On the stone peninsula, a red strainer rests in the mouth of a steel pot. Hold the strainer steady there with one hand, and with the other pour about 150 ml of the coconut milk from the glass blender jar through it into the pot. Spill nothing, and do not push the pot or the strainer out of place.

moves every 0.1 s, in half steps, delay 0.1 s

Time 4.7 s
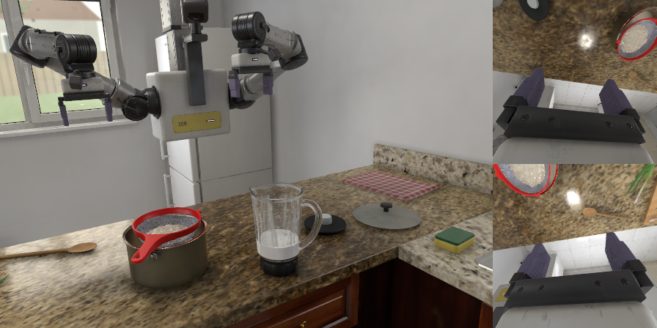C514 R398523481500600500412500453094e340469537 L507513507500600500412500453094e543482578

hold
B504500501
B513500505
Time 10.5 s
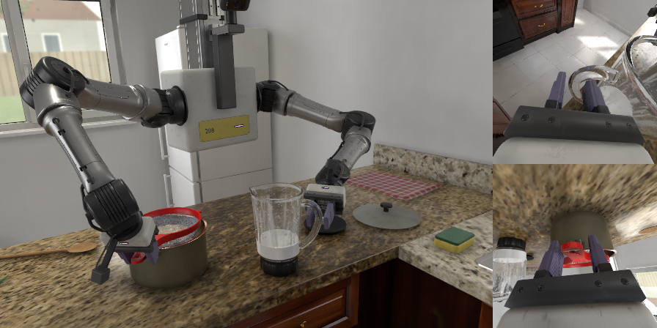C514 R442592425505586550401500511044e398499448 L541585444461534414409499541031e597548554

L494494490
R501502502500500500497 L497494495
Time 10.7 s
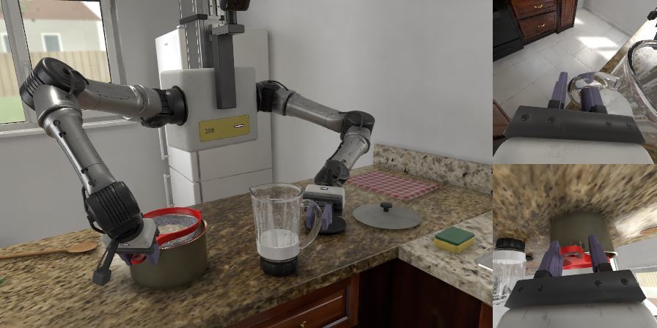C514 R442593426505586550401500511044e398499448 L540585443461534415409499541026e596548552

R500500500500500500497
hold
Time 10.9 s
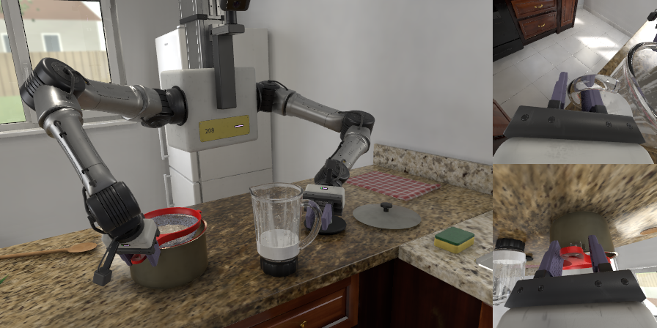C514 R442593426505586550401500511044e398499448 L540584443461534415409499541026e595548552

L499498498500500500474
R499498498499500498460
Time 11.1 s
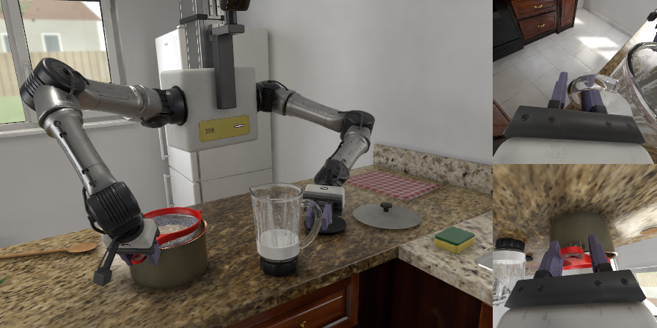C514 R442593426505586550401500511041e398499448 L540584443461534415409499542024e595548552

R501498497499500498460 L502496496
hold
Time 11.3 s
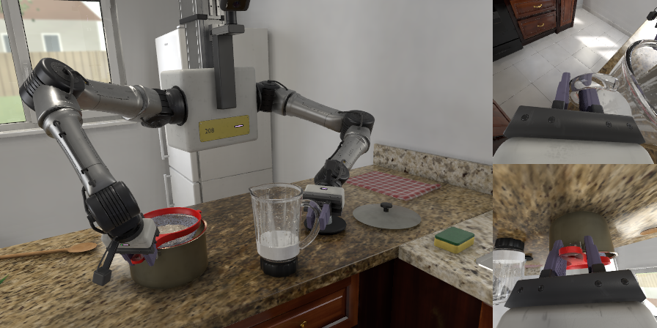C514 R442593426506586550401500511028e397499448 L540585443460534415409499542019e595547552

hold
hold
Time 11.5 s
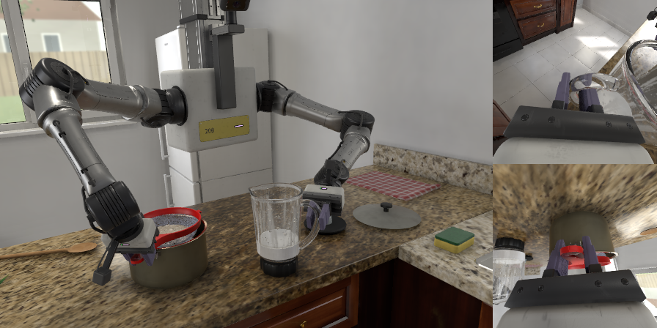C514 R442593426506586550401500511026e397499448 L540584443460534415409499542019e595547552

hold
hold
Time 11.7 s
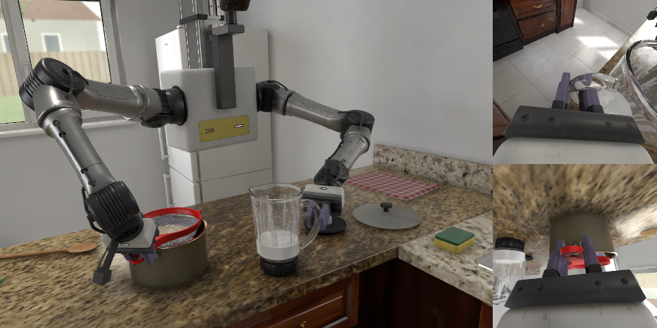C514 R442593426506586550401500511026e397499448 L540584443460534415409499542019e595547551

hold
hold
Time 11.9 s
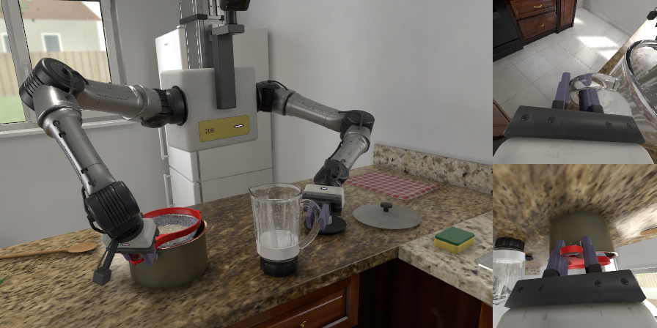C514 R442593426506586550401500511026e397499448 L540584443461534415409499542019e595547551

hold
L502492499
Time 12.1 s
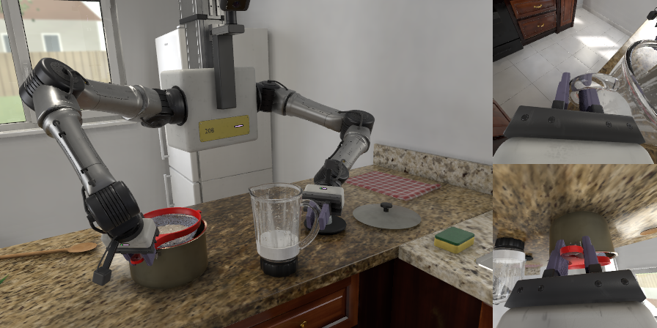C514 R442593426506586550401500511026e397499448 L540584443461534415409499542019e595547551

L502488499
L503480498
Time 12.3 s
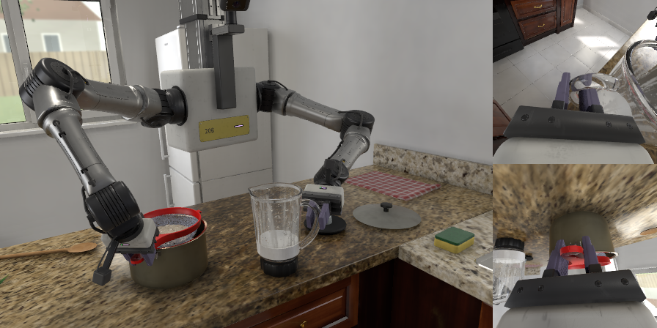C514 R442593426506586550401500511026e397499448 L540584443461534415409500542019e595547552

L502472499
L500466500
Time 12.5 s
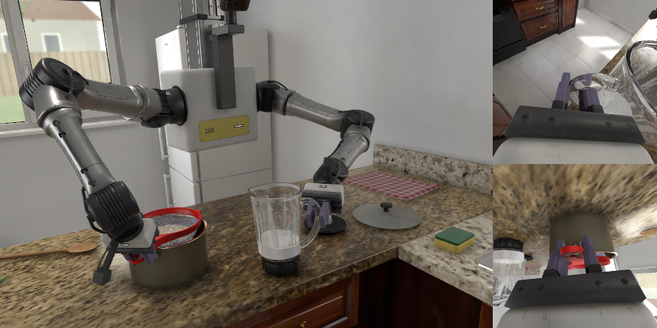C514 R442593426506586550401500511026e397499448 L540583443462535414409503541019e596547552

L497466499
L500468500503500512500
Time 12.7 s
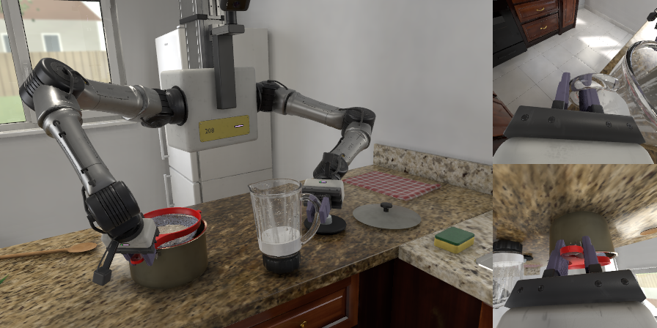C514 R442593426506586550401500511026e397499448 L540580443462535414409503541019e596545551

L503476501
L501486502505500511500
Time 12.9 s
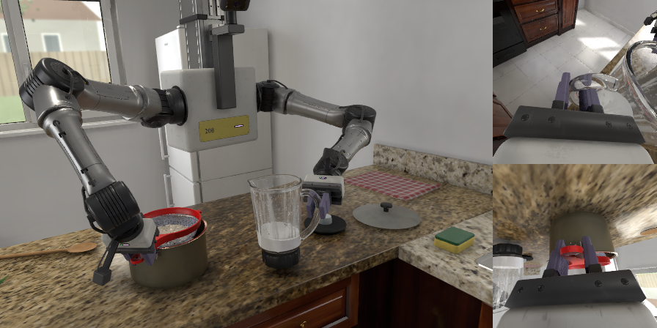C514 R442593426506586550401500511026e397499448 L540577443462534414409502541019e597543551

hold
L499494498
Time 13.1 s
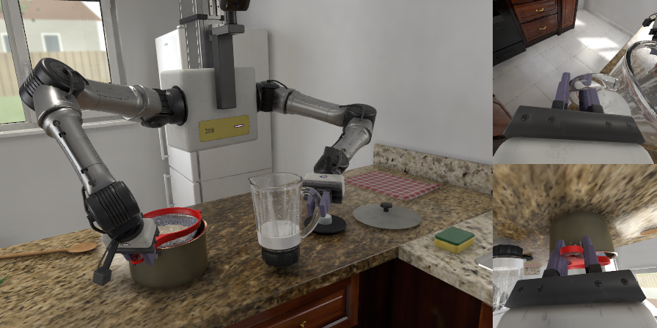C514 R442593426506586550401500511026e397499448 L540577443461534414409501541019e597542551

L499494498504500509500
L500494500505500511500
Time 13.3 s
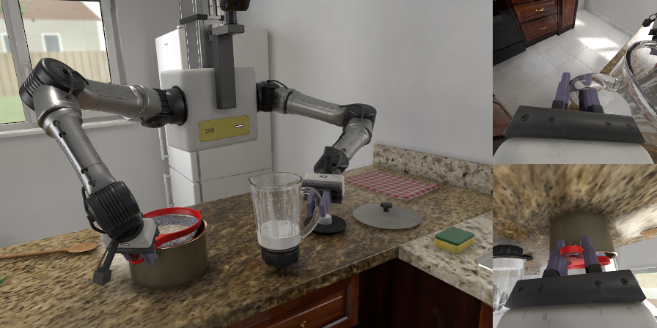C514 R442593426506586550401500511026e397499448 L540577443462534414409501541019e597541551

hold
hold
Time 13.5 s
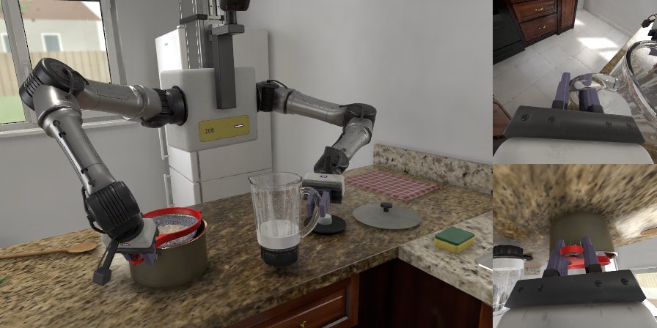C514 R442593426506586550401500511026e397499448 L540576443461534415409500541019e597541551

L498490501503498508500
L495486503502496506500
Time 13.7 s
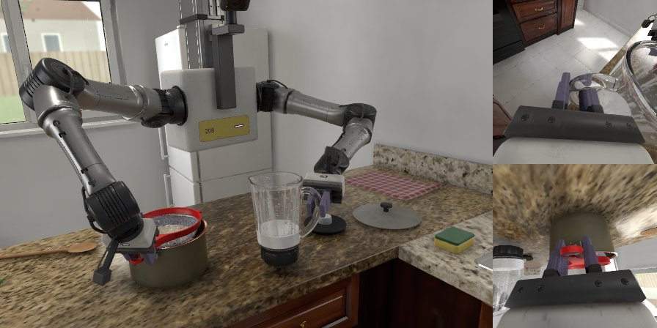C514 R442593426506586550401500511026e397499448 L540576443461534414409500541019e597541551

L488480508501492502500
L484476512502488499500e499512503
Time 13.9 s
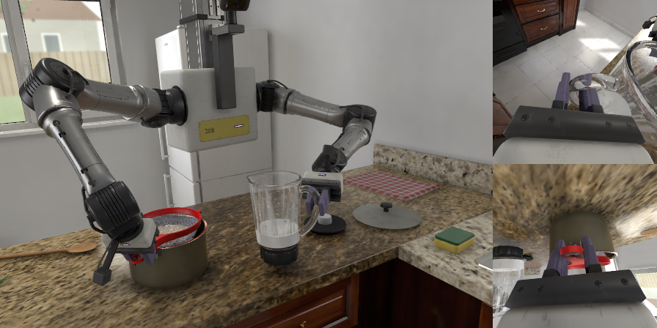C514 R442593426506586550401500511026e397499448 L539575443464534413408501539019e597542552

L477470517500484496500e496516500
L473466517497482492500e492514495
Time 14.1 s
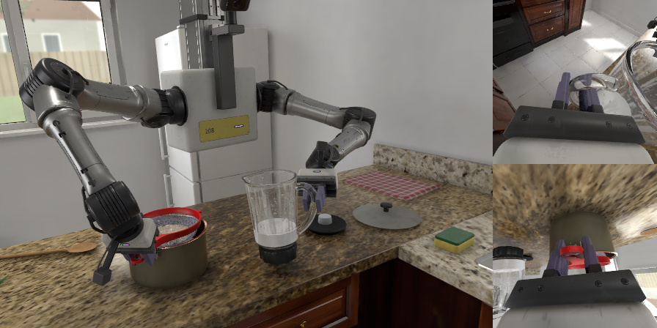C514 R442593426506586550401500511026e397499448 L537573445470535411406506534019e597544552

L467460519497482488500e487510487
L461460520497482488500e484500479
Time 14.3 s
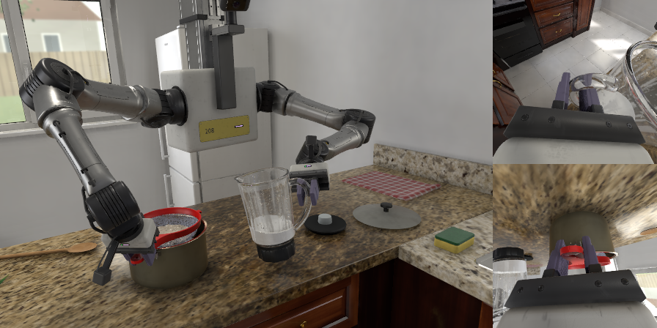C514 R442593426506586550401500511026e397499448 L534570446479535409405514527019e596546552

L455458519495484484500e478492469
L453460516495488482500
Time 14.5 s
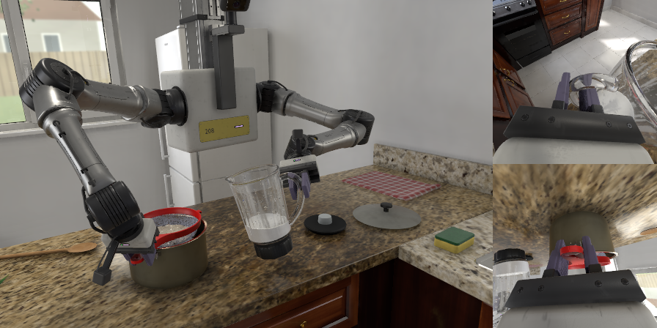C514 R442593426506586550401500511026e397499448 L530566449489534407404522520019e594546550

L449458513496492479500
L445456511495494474500
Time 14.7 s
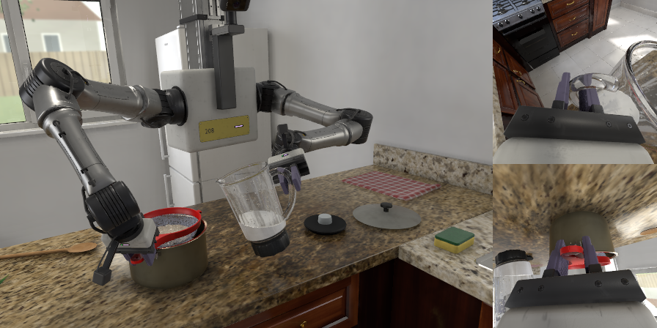C514 R442593426506586550401500511026e397499448 L525563450496534406406532515019e592545546

L443458511495498474500
L442460509495500474500
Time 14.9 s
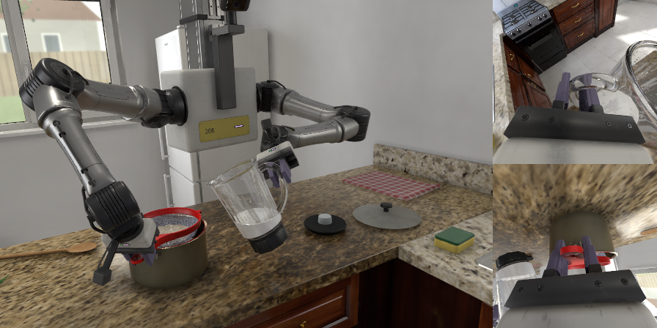C514 R442593426506586550401500511026e397499448 L519559452502532405411544513019e588542541

L443462508495502474500
L445466507495502474500
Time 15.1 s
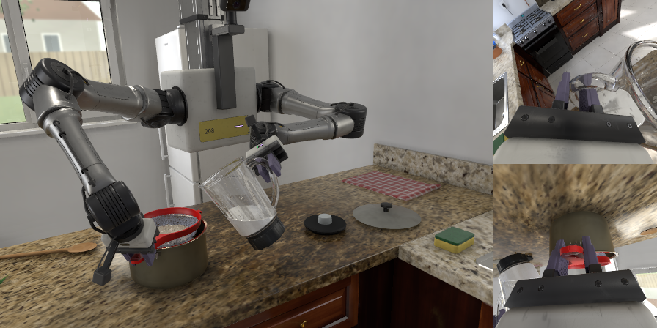C514 R442593426506586550401500511026e397499448 L513555453505530405416554512019e584538536

L449470506495500477500
L451474505496500479500
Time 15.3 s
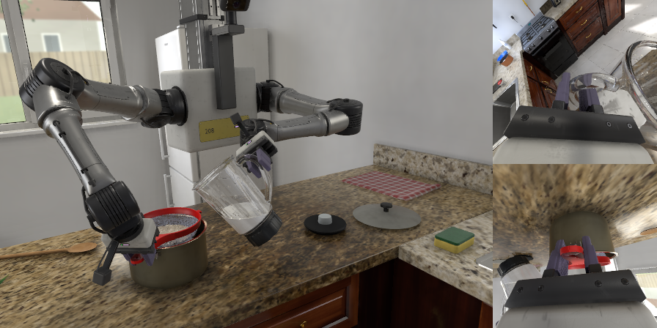C514 R442593426506586550401500511026e397499448 L508552453508528404423562512019e580534531

L457478504497500481500
L460480504495500482500
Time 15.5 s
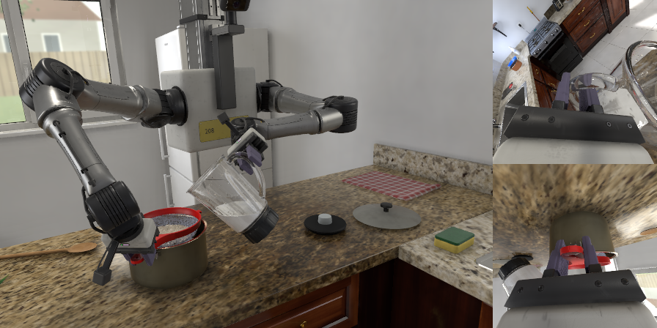C514 R442593426506586550401500511026e397499448 L502550454510526404429569511019e575532527

L463482505494502480500
L464484507495502477500e462472477
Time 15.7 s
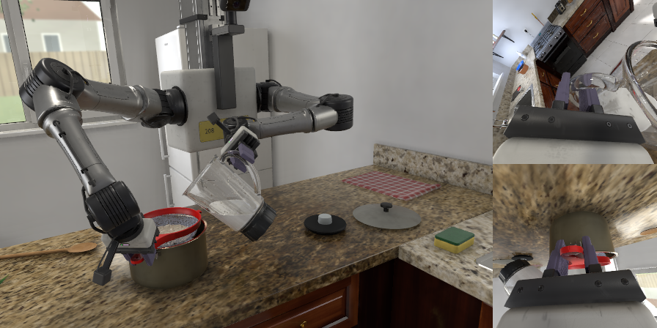C514 R442593426506586550401500511026e397499448 L498548454512523404434575510019e571530524

L467486504496500479500e463472479
L471486502495500482500e464472480
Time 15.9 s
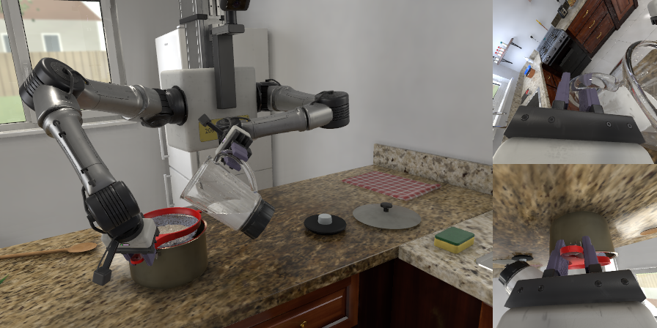C514 R442593426506586550401500511026e397499448 L495547455514521403441580509019e567527522

L476492503498500485500e469484484
Re503498501 L481490503499500487500
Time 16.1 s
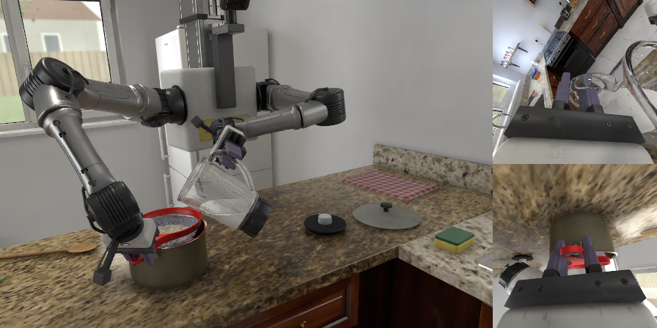C514 R442593426506586550401500511026e397499448 L492547455515519403446584508019e563525520

L488490500498500489500
L492490498
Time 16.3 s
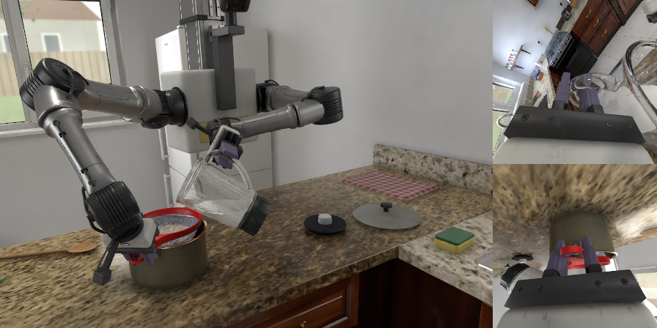C514 R442593426506587550401500511026e397499448 L490546456516518403450586508019e561523519

L497496499498500494500
hold
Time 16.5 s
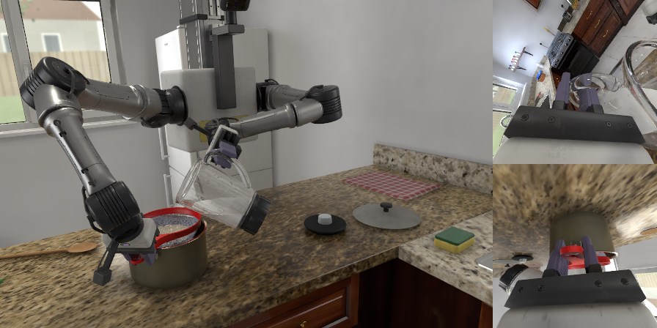C514 R442593426506586550401500511026e398499448 L489546456516517403451587507019e560523518

hold
hold
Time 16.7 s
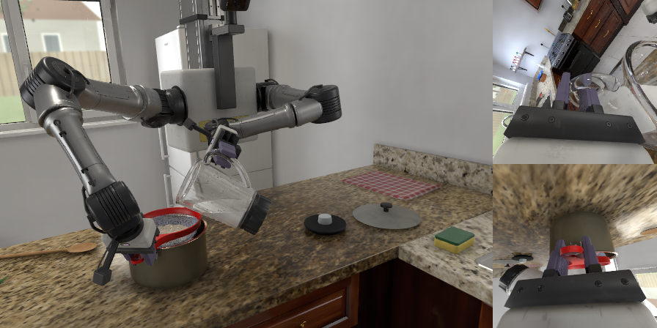C514 R442593426506586550401500511026e398499448 L489546456517517403452587507019e560522518

hold
L502496499498500497500
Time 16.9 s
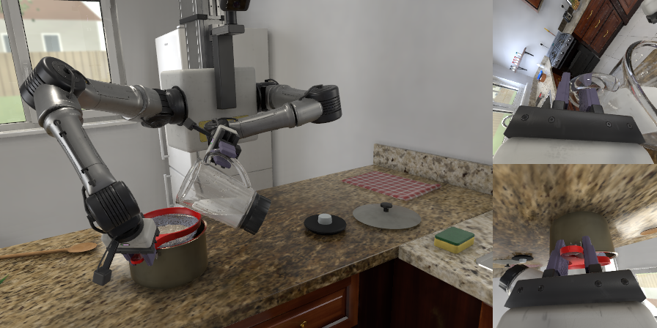C514 R442593426506586550401500511026e398499448 L489546456517517403452587507019e560522518

hold
hold
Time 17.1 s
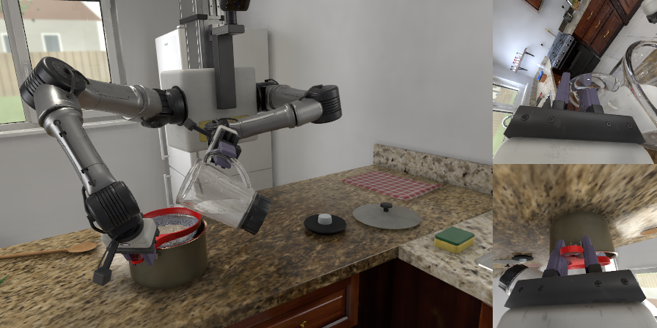C514 R442593426506586550401500511026e398499448 L489546456517516403452588506019e560522518

hold
hold
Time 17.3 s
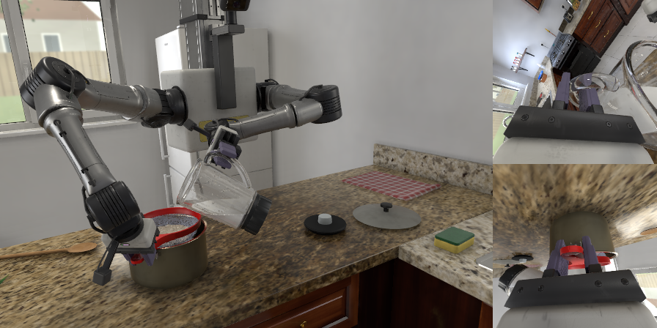C514 R442593426506586550401500511026e398499448 L489546456517516403452588506019e560522518

hold
hold
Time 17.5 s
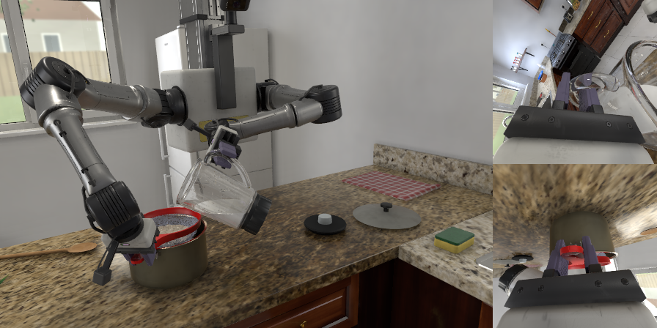C514 R442593426506586550401500511026e398499448 L489546456517516403452588506019e560522518

hold
hold
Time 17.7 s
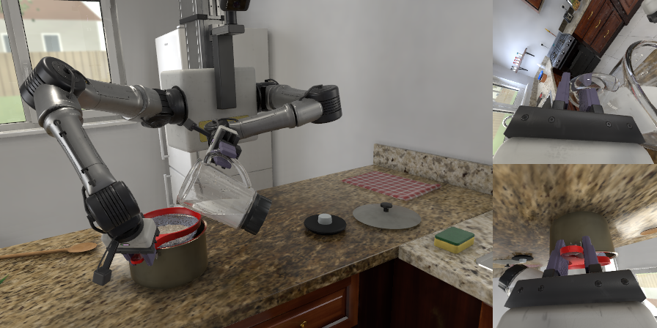C514 R442593426506586550401500511026e398499448 L489546456517516403452588506019e560522518

hold
hold
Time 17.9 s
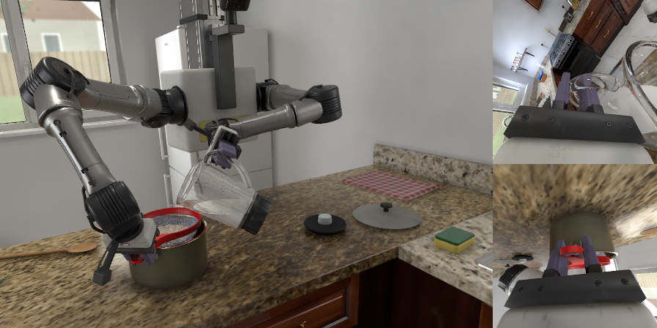C514 R442593426506586550401500511026e398499448 L489546456517516403452588506019e560522518

hold
hold
